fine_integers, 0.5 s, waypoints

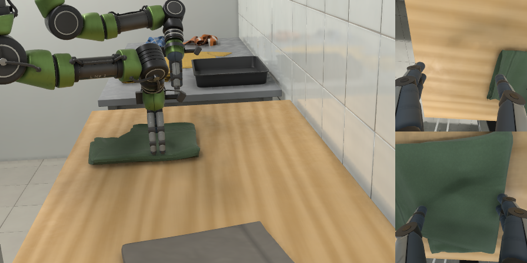R 417 -60 39, 1 6 -100, -12 -99 -6, 126, tips 0 -75 145, 12 74 147, -12 74 147. L 529 233 102, 0 -1 -100, -16 -99 1, 126, tips 0 75 146, 12 -74 147, -12 -74 147. Base. Camera 253 -1423 500, 19 93 -31, 98 -21 -5
41713,-6003,3881,-30790,1829,-171,12610,0,-7483,14536,1151,7403,14667,-1152,7368,14665,52876,23282,10196,31239,-2594,-10,12610,0,7480,14577,1152,-7416,14696,-1152,-7427,14685,0,0,0

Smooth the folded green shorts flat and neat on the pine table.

41518,-5960,2481,-30849,1781,-161,12610,0,-7496,14532,1152,7412,14618,-1152,7437,14663,52901,23283,10184,31245,-2594,-9,12610,0,7402,14574,1151,-7447,14708,-1151,-7364,14710,-12,-31,-2
